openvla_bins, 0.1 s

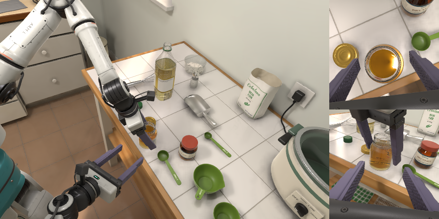R -118 153 738, 49 -35 80, 84 43 -33, 77. L -62 95 832, 30 57 77, 30 71 -64, 99. Camera 721, 7 -69 -72

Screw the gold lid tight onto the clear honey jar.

133 122 140 129 126 128 193 124 120 117 128 128 128 198
